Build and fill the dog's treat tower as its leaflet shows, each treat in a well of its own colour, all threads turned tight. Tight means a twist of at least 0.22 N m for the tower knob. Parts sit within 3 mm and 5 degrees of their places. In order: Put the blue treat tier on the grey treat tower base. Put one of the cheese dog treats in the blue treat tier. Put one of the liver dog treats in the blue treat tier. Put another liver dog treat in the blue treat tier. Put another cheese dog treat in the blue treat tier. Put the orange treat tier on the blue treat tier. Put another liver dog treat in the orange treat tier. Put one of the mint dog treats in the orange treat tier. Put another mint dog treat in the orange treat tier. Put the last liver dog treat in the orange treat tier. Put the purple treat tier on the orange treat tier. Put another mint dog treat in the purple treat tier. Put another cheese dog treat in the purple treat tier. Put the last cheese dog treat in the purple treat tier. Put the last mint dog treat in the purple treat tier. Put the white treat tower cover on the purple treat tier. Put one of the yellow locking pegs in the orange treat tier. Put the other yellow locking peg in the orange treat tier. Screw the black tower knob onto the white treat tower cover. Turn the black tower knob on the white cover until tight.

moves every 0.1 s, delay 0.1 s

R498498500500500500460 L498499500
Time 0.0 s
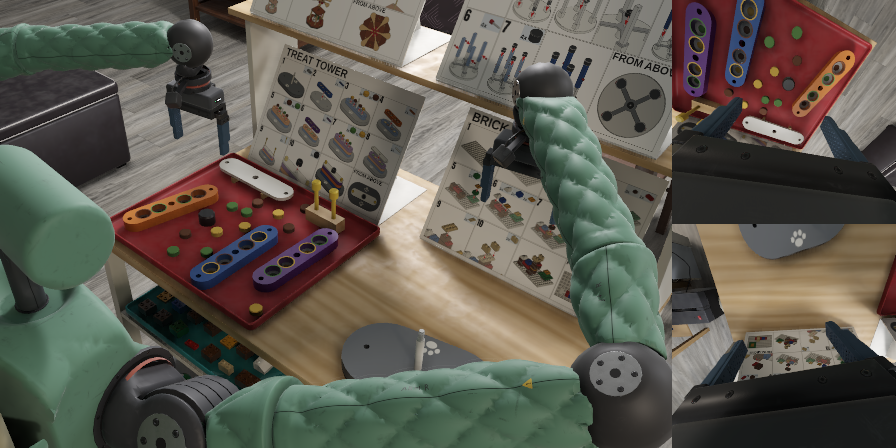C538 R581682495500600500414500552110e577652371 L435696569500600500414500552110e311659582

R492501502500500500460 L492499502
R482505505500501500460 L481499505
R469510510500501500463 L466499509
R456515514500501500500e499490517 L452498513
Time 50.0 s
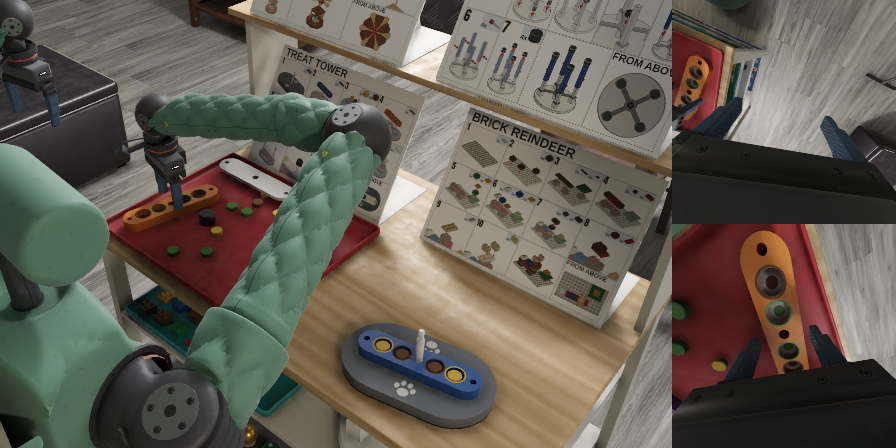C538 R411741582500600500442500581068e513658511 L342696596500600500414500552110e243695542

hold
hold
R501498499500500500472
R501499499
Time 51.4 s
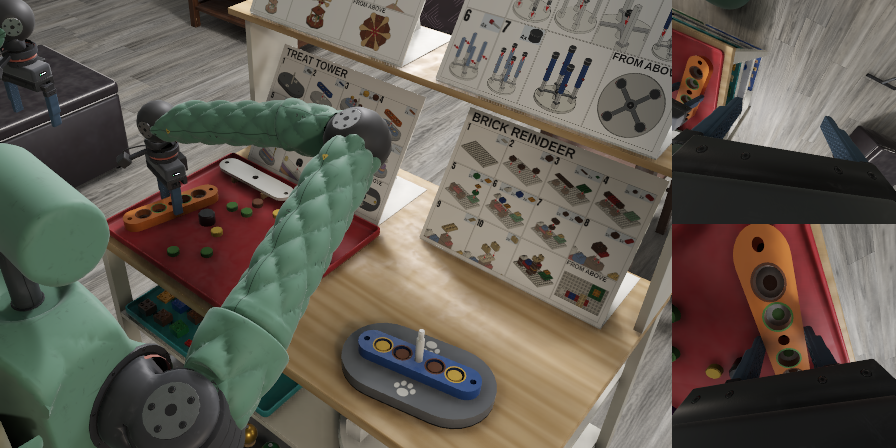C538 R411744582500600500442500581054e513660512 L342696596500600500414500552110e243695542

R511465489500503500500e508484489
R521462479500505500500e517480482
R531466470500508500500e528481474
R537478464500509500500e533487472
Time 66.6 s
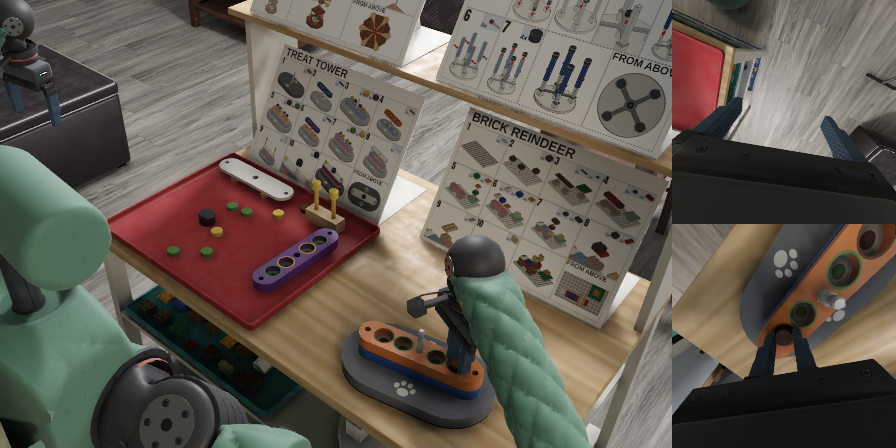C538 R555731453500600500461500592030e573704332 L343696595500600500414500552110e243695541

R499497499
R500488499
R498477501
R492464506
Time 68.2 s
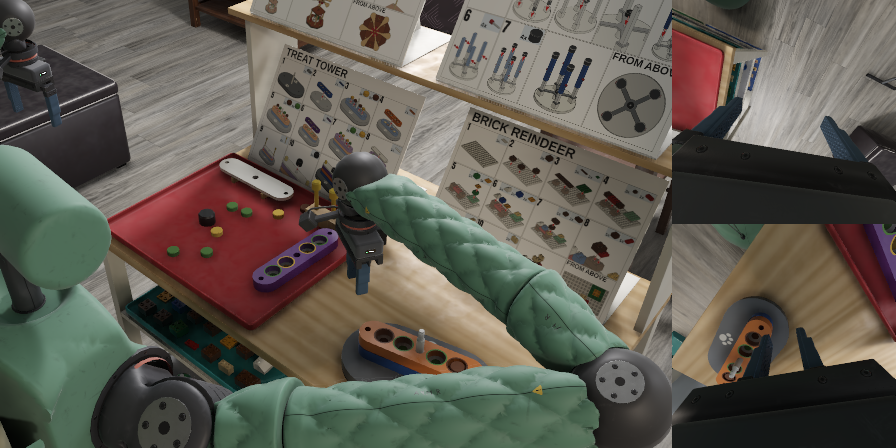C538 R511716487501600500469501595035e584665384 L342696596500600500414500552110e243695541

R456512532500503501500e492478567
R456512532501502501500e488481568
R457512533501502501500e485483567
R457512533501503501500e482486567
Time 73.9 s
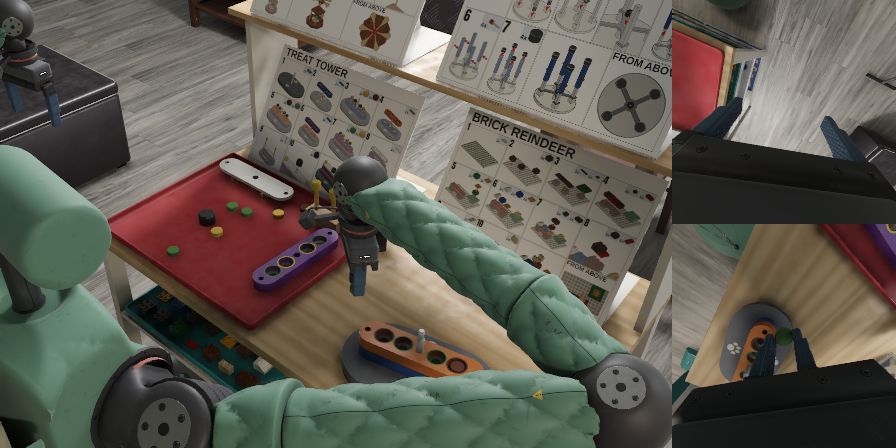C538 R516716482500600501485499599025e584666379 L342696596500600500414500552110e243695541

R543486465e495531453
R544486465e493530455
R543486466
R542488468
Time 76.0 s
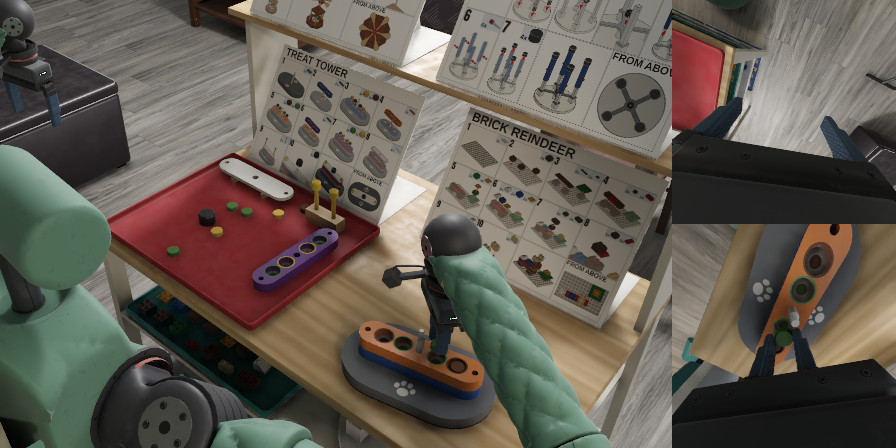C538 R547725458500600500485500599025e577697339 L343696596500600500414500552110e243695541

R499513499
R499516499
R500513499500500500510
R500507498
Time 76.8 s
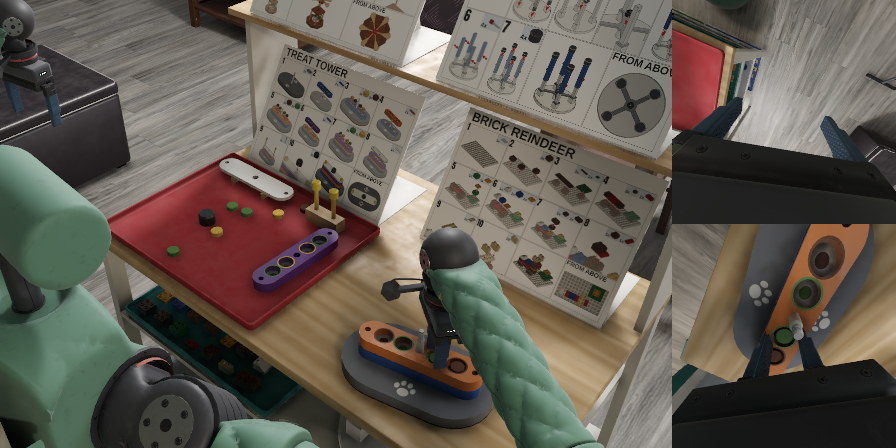C538 R547731458500600500485500599035e576699338 L343696596500600500414500552110e243695541

R500476499
R500463500
R499456501
R493462508e507478519
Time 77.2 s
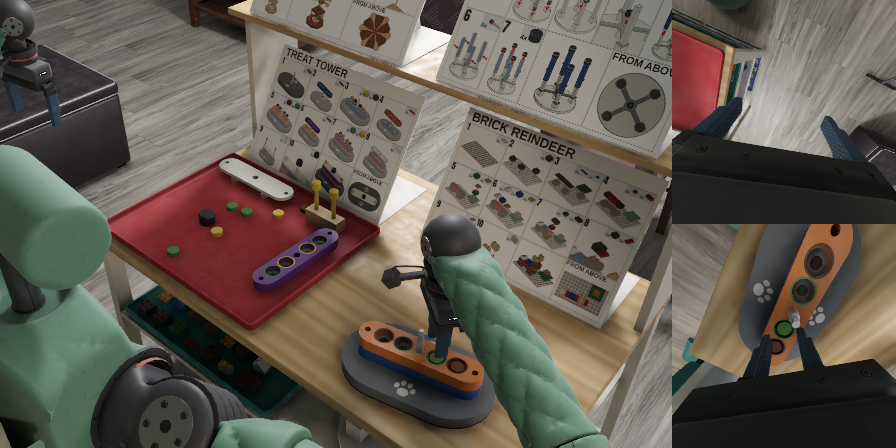C538 R547723458500600500485500599035e577697339 L343696595500600500414500552110e243695541

R486478517e508471527
R477492530
R470503538
R466509543
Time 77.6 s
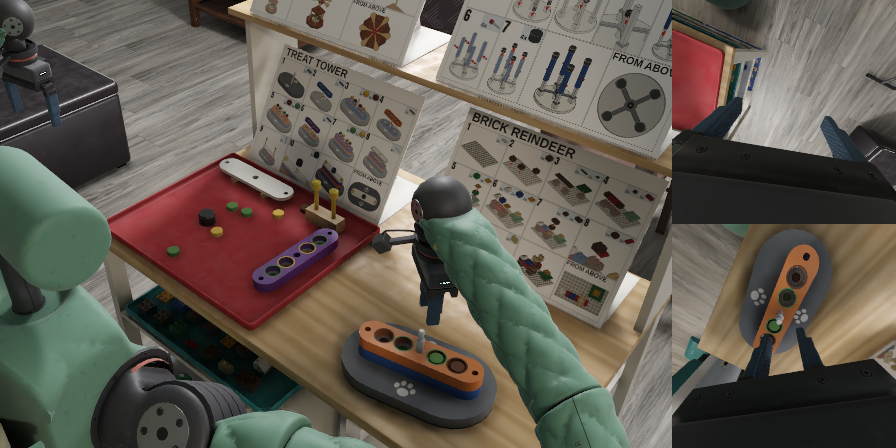C538 R541712465500600500485500599035e580686350 L343696595500600500414500552110e243695541

R466509543e509465557
R466509543e506465559
R466509543e503468561
R466509543e501472562
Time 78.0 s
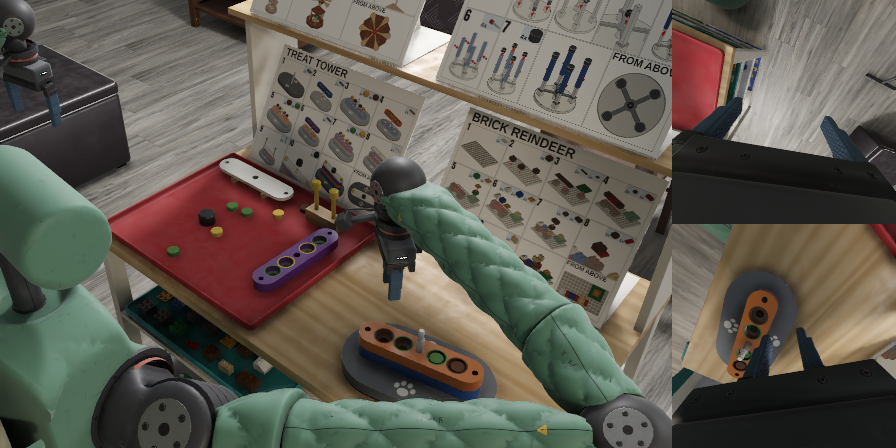C538 R527716484501600499485501599035e584671373 L343696596499600500414500552110e243695541

R466510544e498475566
R466509544e495478566
R466510544e492482566
R466509544e489485567
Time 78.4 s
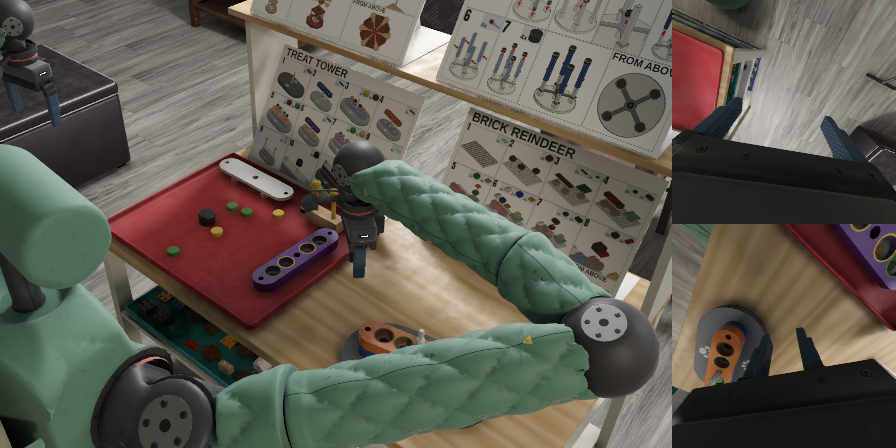C538 R512720503501600499485501599035e583659400 L342696596500600500414500552110e243695541

R466509544e487487565
R466509544e485490564
R466510544e482493564
R466509544e479495563
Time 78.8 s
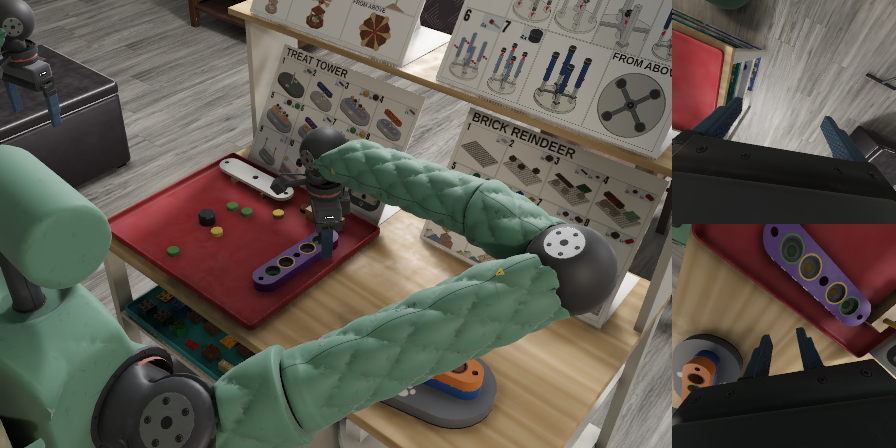C538 R497725522501600499485501599035e577653426 L342696596500600500414500552110e243695541

R467509544e477498561
R467509544e476500558
R467509543e474502557
R466509544e472504556
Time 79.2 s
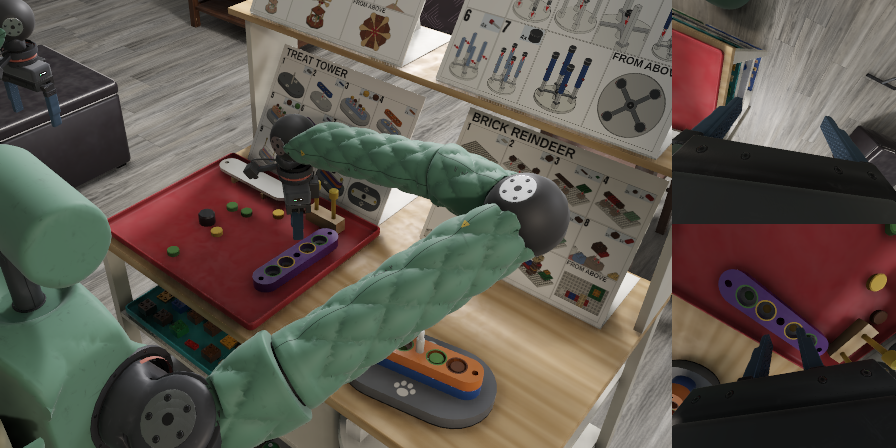C538 R483729541501600499485501599035e568650451 L342696596500600500414500552110e243695541

R467509543e470506553
R467509543e469508551
R467508543e467509550
R467508543e466510548
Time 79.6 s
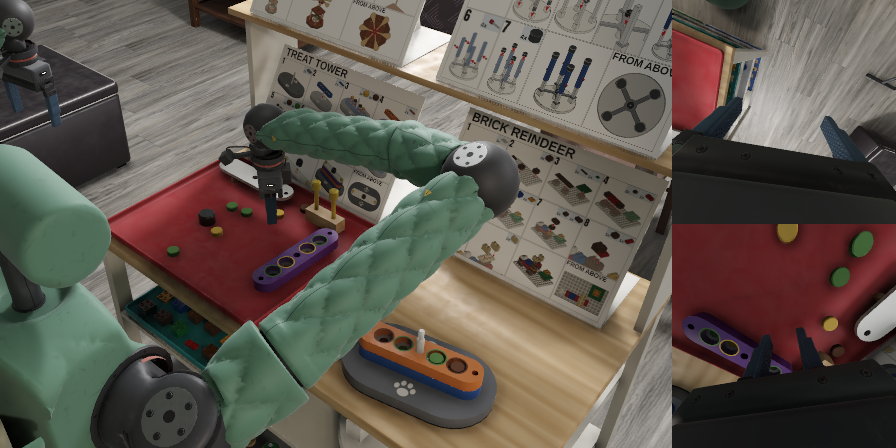C538 R468734560500600499485501599035e555651472 L342696596500600500414500552110e243695541

R469508540e467512544
R476506531e473511534
R485503520
R494501509
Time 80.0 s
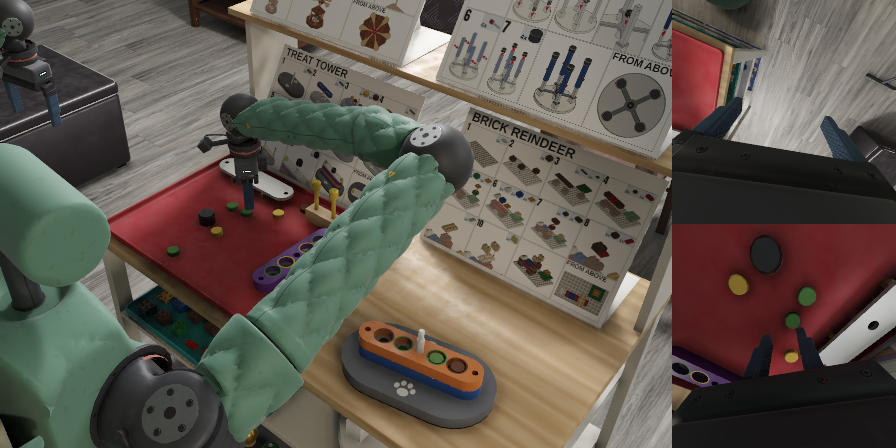C538 R455737577500600499485501599035e542654489 L342696596500600500414500552110e243695541

hold
hold
R500498499
R500500499
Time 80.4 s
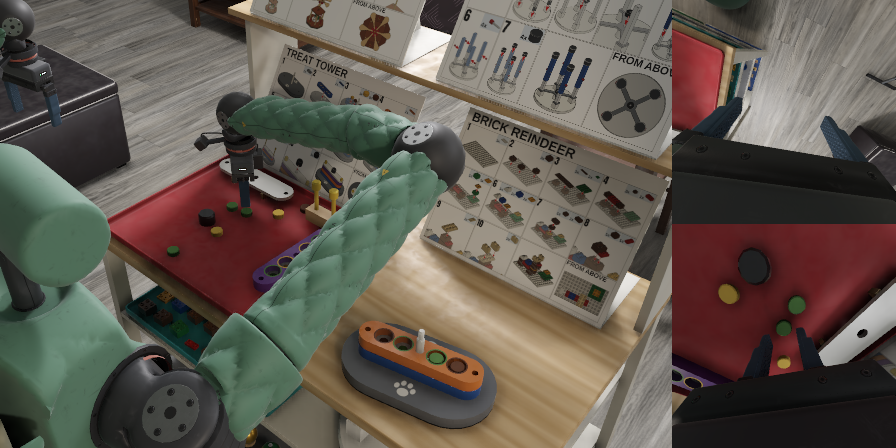C538 R454738579500600500485500599035e540655491 L343696595500600500414500552110e243695542

R501507499
R502514498
R501517498
R500514498
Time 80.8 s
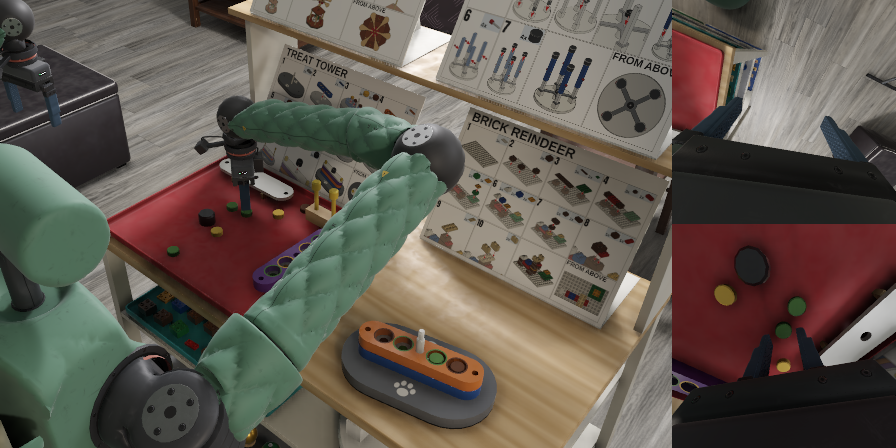C538 R454741579500600500485500599035e541657491 L342696596500600500414500552110e243695541

R500508499
hold
hold
R500498498500500500485
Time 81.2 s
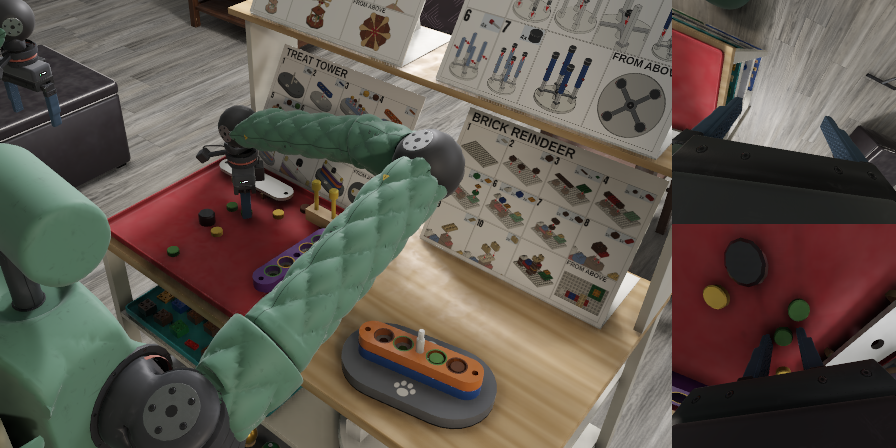C538 R454746579500600500485500599035e541659492 L342696596500600500414500552110e243695541

hold
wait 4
R500498499500500500494
hold
hold
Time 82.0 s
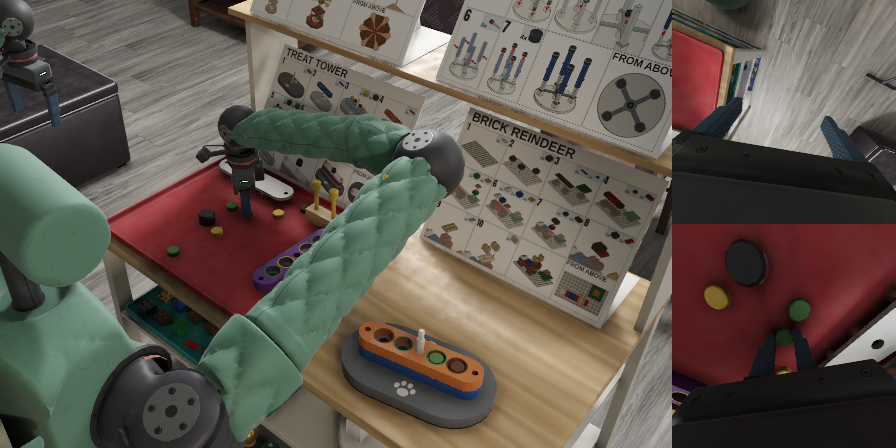C538 R454746579500600499485501599025e541659492 L342696596500600500414500552110e243695541

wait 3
R501499498
hold
R501498498
hold
hold
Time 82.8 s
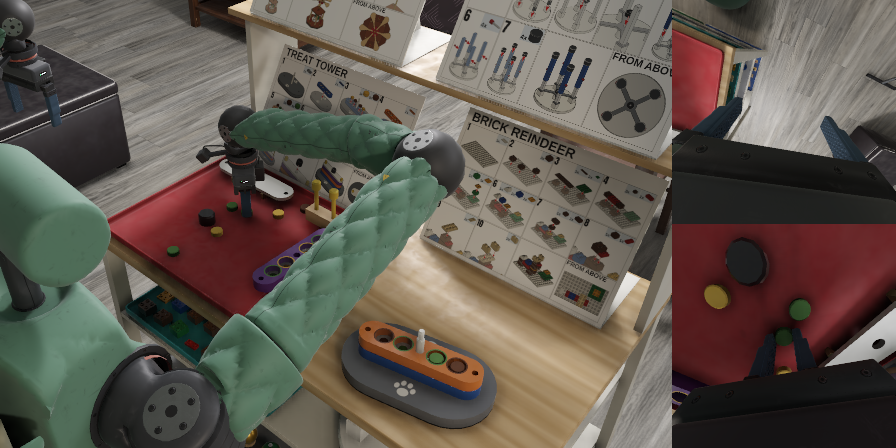C538 R454746579500600499485501599025e541659492 L342696596500600500414500552110e243695541

R500493498
R502487495
R509484486e507493490
R517486475501501500500e515493482
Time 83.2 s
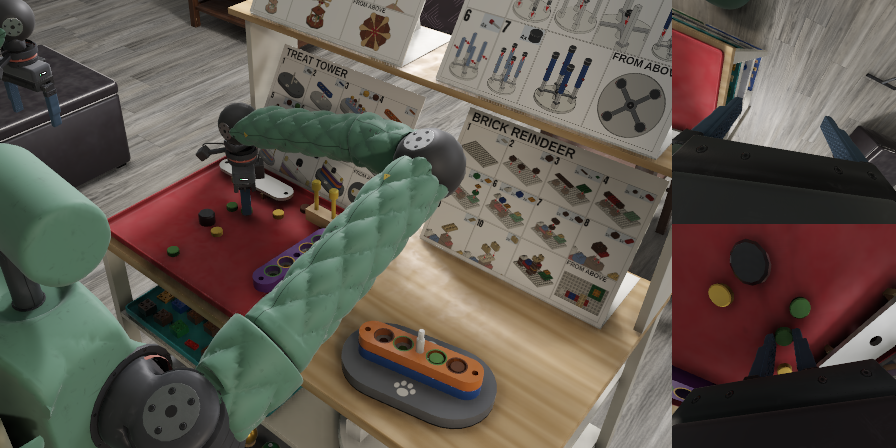C538 R454743578500600500485501599025e541658491 L342696596500600500414500552110e243695541

R524488465e523494473
R529488458e527494466
R531489455e528497463
R531490454499501500500e529499461
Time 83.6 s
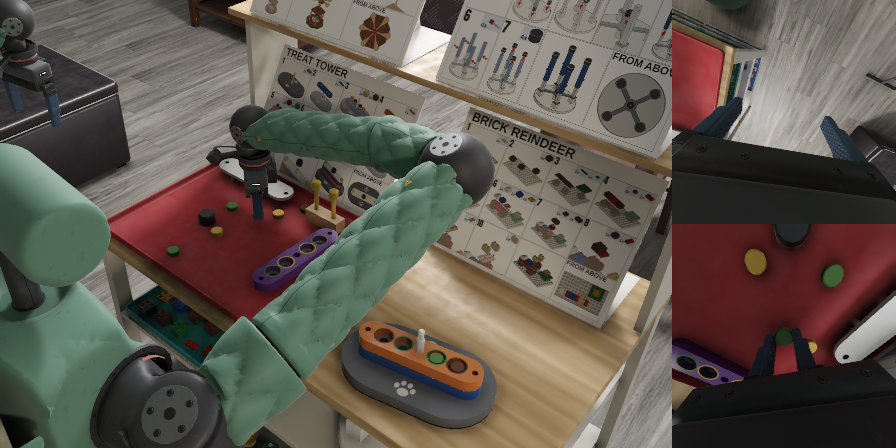C538 R464738565500600501486499599025e551653478 L343696595500600500414500552110e243695541

R531491455e527500460
R531492455e526501458
R532492454e525502455
R531491454e524503454
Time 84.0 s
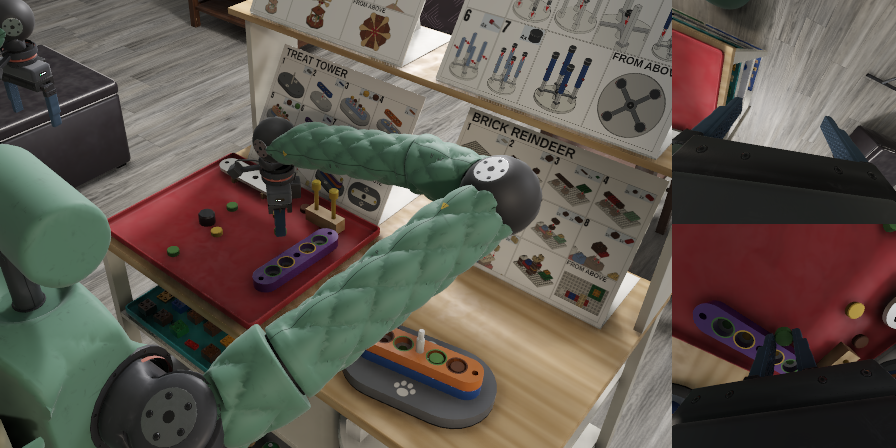C538 R477735546500600501487499599025e564652458 L342696596500600500414500552110e243695541

R531492454499501500500e523505453
R531492454e521506450
R531492454e519508448
R532491454e518511446
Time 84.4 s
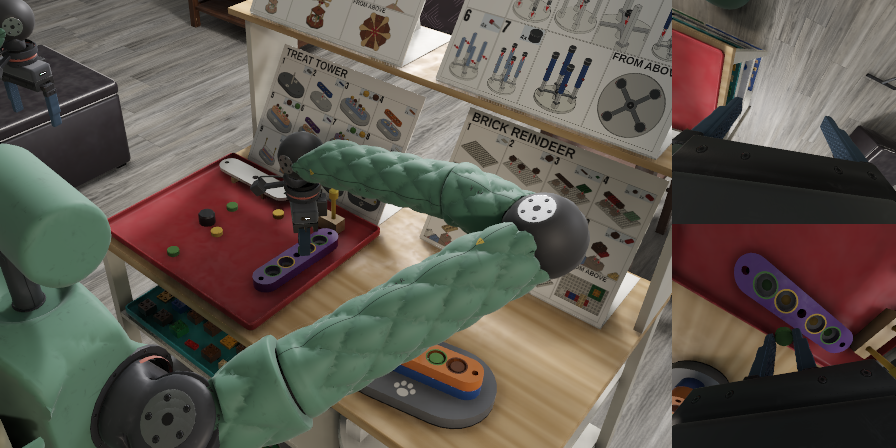C538 R490732527500600500488500599025e575653436 L343696596500600500414500552110e243695541

R532491454499501500500e516512445
R532492454e513514444
R532492454e511517442
R531492455e508519443
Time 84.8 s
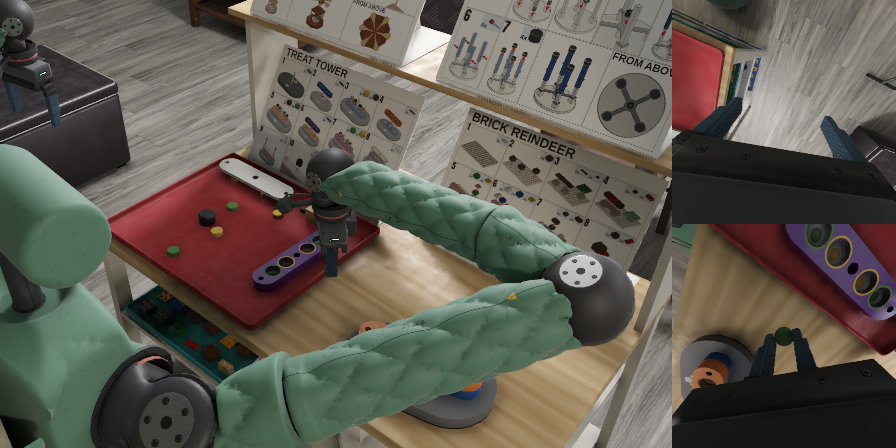C538 R504728508500600500489500599025e582658409 L343696596500600500414500552110e243695541

R532491454500501500500e506523439
R532491453e503526438
R532492453e500529439
R532493454e497532441
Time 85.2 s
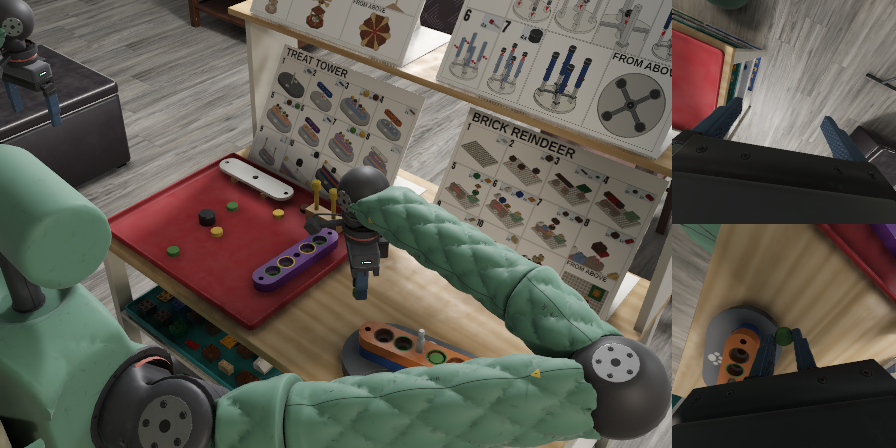C538 R517725489500600501489499599025e585668382 L342696596500600500414500552110e243695541

R531494455e494533443
R529496459
R522500468499501499500
R514504480
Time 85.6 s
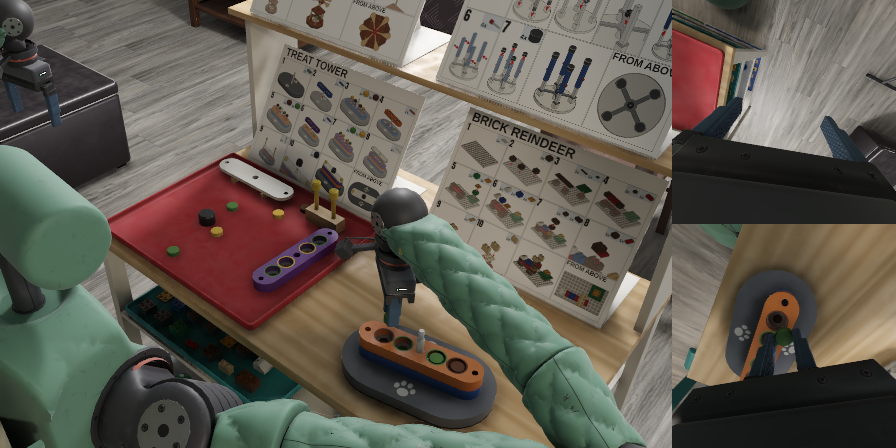C538 R530723471500600501489499599025e582682356 L342696595500600500414500552110e243695541

R507503491
R502501497500500500500
hold
hold
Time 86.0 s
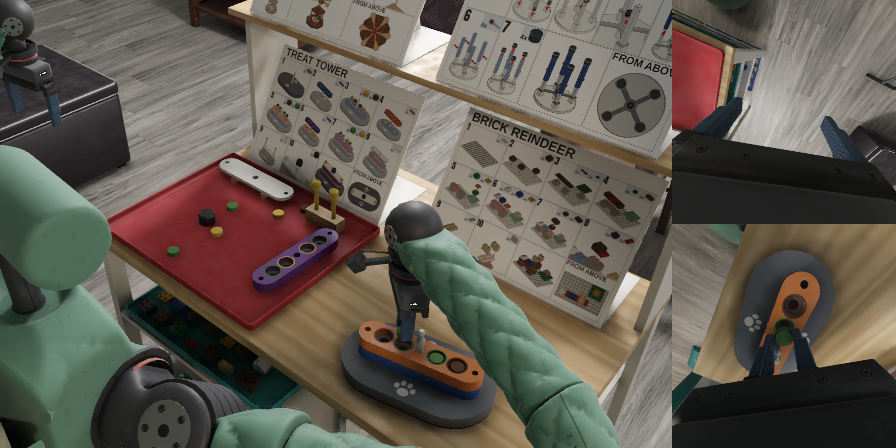C538 R533725465500600500490500600025e581687350 L343696596500600500414500552110e243695541

R501506499
R501513500
R501516500
R500513499500500500510
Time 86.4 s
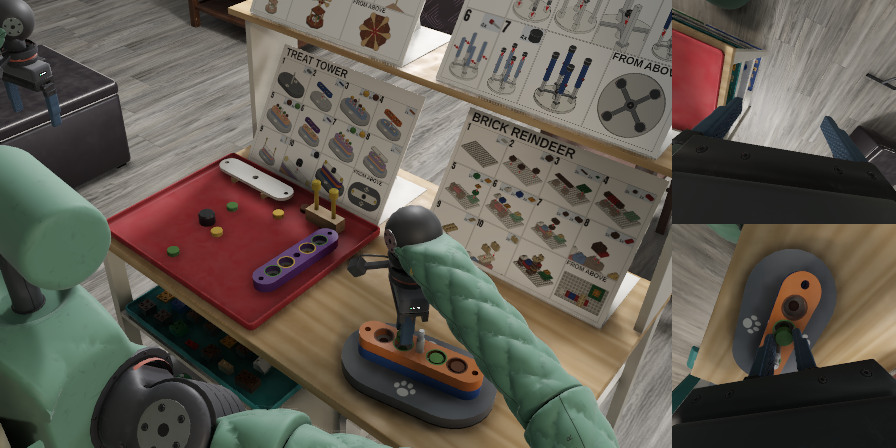C538 R533728466500600500490500600025e581688350 L343696596500600500414500552110e243695541

R500507499
hold
R500499499
R500498499
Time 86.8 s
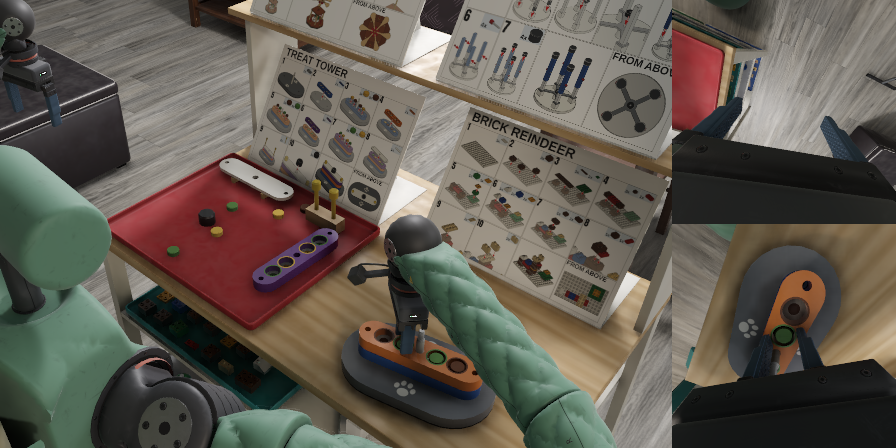C538 R534731466500600500490500600035e581689350 L343696596500600500414500552110e243695541

R499493500
R498487503500498500500
R494486514500494500500
R490488527500490500500e508471536
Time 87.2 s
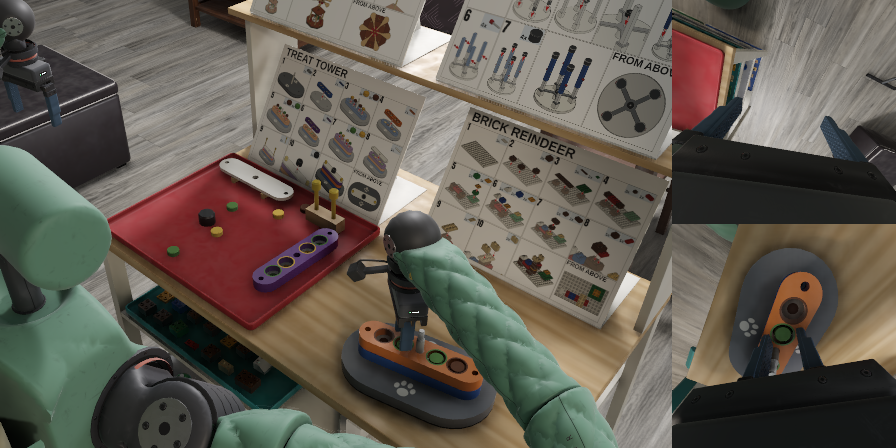C538 R533729466500600500489500599035e581688351 L343696595500600500414500552110e243695541

R484489540500485500500e509462551
R481489548500482500500e508461561
R480490551500481500500e505463566
R480491550501481500500e502469563
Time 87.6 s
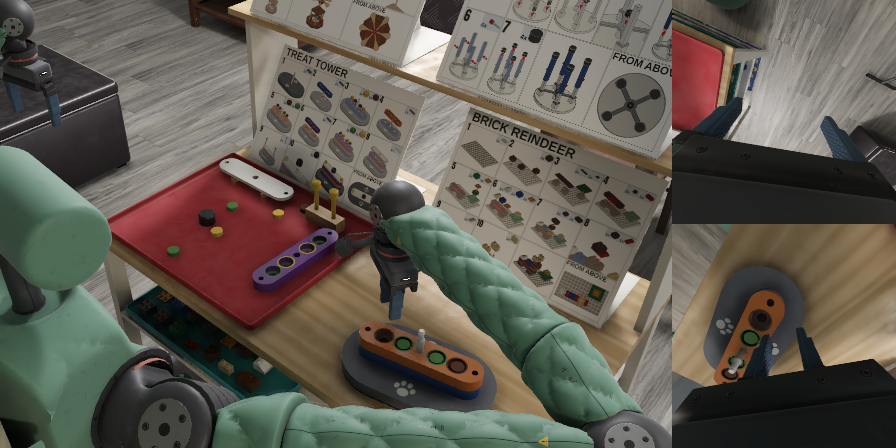C538 R527724482500600499469501595035e584674371 L343696596499600500414500552110e243695541

R480492551501480501500e499473564
R480492550501480501500
R480492550501481500500
R480493550501481500500e492484561
